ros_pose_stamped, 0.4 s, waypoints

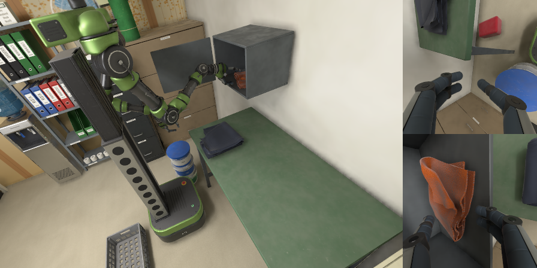R 700 -2 410, 65 0 -76, -76 -1 -65, 76, tips 0 -75 146, 12 18 146, -12 18 147. L 261 207 66, 70 0 -72, -72 0 -70, 27, tips 0 22 146, 12 -21 147, -12 -21 146. Base. Camera 174 -1041 935, 17 76 -63, 92 -36 -18
right_pose: {position: {x: 0.7001, y: -0.0022, z: 0.4103}, orientation: {x: -0.666, y: 0.661, z: -0.244, w: 0.245}}
right_gripper: {position: 0.0758}
right_thumb: {thumb_x: 0.0000, thumb_y: -0.0749, thumb_z: 0.1458}
right_index: {index_x: 0.0115, index_y: 0.0178, index_z: 0.1464}
right_middle: {middle_x: -0.0115, middle_y: 0.0181, middle_z: 0.1466}
left_pose: {position: {x: 0.2613, y: 0.2067, z: 0.0658}, orientation: {x: -0.656, y: 0.655, z: -0.266, w: 0.265}}
left_gripper: {position: 0.0265}
left_thumb: {thumb_x: 0.0000, thumb_y: 0.0223, thumb_z: 0.1458}
left_index: {index_x: 0.0115, index_y: -0.0212, index_z: 0.1466}
left_middle: {middle_x: -0.0115, middle_y: -0.0214, middle_z: 0.1463}
base: {forward: 0.0000, left: 0.0000, turn_left: 0.000}

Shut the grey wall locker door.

right_pose: {position: {x: 0.7018, y: -0.0494, z: 0.4784}, orientation: {x: -0.662, y: 0.656, z: -0.256, w: 0.256}}
right_gripper: {position: 0.0754}
right_thumb: {thumb_x: 0.0000, thumb_y: -0.0748, thumb_z: 0.1459}
right_index: {index_x: 0.0115, index_y: 0.0179, index_z: 0.1464}
right_middle: {middle_x: -0.0115, middle_y: 0.0182, middle_z: 0.1465}
left_pose: {position: {x: 0.2615, y: 0.2070, z: 0.0658}, orientation: {x: -0.656, y: 0.655, z: -0.266, w: 0.266}}
left_gripper: {position: 0.0271}
left_thumb: {thumb_x: 0.0000, thumb_y: 0.0228, thumb_z: 0.1457}
left_index: {index_x: 0.0115, index_y: -0.0213, index_z: 0.1467}
left_middle: {middle_x: -0.0115, middle_y: -0.0212, middle_z: 0.1462}
base: {forward: 0.0000, left: 0.0001, turn_left: 0.000}
